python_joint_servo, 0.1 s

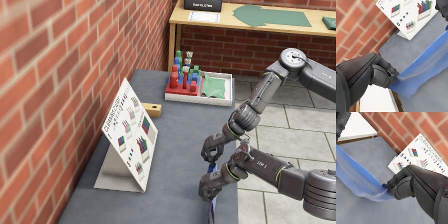R joints 109 31 -121 101 63 -52 79, 587 -105 161, 0 0 -100, 100 7 0, 0, tips 10 37 102, 21 39 104, 5 48 104, -9 36 47, -18 35 43. L joints 105 28 -117 98 62 -56 79, 590 76 156, 0 0 -100, -100 7 0, 0, tips 13 -34 103, 21 -41 105, 2 -41 103, -9 -36 47, -18 -35 43. Torso joints 761. Base. Camera 635 1024 996, 9 -86 -50, -99 -13 4
right.servo_j([1.906, 0.550, -2.120, 1.757, 1.097, -0.916, 1.381])
right.gripper.move(0.000)
right.move_thumb(0.010, 0.037, 0.102)
right.move_index(0.021, 0.039, 0.104)
right.move_middle(0.005, 0.048, 0.104)
right.move_ring(-0.009, 0.036, 0.047)
right.move_little(-0.018, 0.035, 0.043)
left.servo_j([1.834, 0.489, -2.038, 1.710, 1.076, -0.979, 1.385])
left.gripper.move(0.000)
left.move_thumb(0.013, -0.034, 0.103)
left.move_index(0.021, -0.041, 0.105)
left.move_middle(0.002, -0.041, 0.103)
left.move_ring(-0.009, -0.036, 0.047)
left.move_little(-0.018, -0.035, 0.043)
torso.move(0.761)
base.move(0.000, 0.000, 0.000)

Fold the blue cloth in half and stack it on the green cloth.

right.servo_j([1.970, 0.591, -2.114, 1.899, 1.099, -0.982, 1.446])
right.move_thumb(0.016, 0.057, 0.091)
right.move_index(0.015, 0.027, 0.098)
right.move_middle(0.004, 0.037, 0.099)
left.servo_j([1.900, 0.542, -2.040, 1.860, 1.082, -1.037, 1.447])
left.move_thumb(0.016, -0.059, 0.090)
left.move_index(0.015, -0.025, 0.097)
left.move_middle(0.004, -0.033, 0.098)
